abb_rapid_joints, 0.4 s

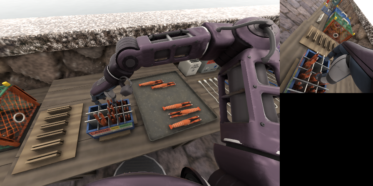R joints 112 21 -94 119 109 -46 7, 323 116 234, -4 1 -100, -3 100 1, 24, tips 13 14 105, 12 65 105, 5 36 62, -8 34 55, -17 33 50. Torso joints 637. Base. Head -1 50. Camera 128 -2 522, 64 -2 -77, -3 -100 0
MoveAbsJ [112.3,20.6,-93.5,119.0,108.6,-46.3,6.7], vmax, fine, tool0;
g_MoveTo 23.7;
Set_thumb [12.7,14.2,104.7];
Set_index [12.4,64.6,105.3];
Set_middle [5.5,36.4,62.1];
Set_ring [-8.3,34.1,55.4];
Set_little [-17.5,32.6,49.9];
Set_torso [637.0];
Set_base [0.0,0.0,0.0];
Set_head [-1.5,50.0];

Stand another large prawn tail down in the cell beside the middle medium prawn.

MoveAbsJ [115.2,38.8,-107.5,132.4,86.6,-41.9,32.0], vmax, fine, tool0;
g_MoveTo 24.8;
Set_thumb [12.7,13.4,104.7];
Set_index [12.4,65.3,105.3];
Set_middle [5.5,36.4,62.2];
Set_ring [-8.3,34.0,55.4];
Set_little [-17.0,32.6,50.1];
Set_base [-0.2,0.1,0.0];
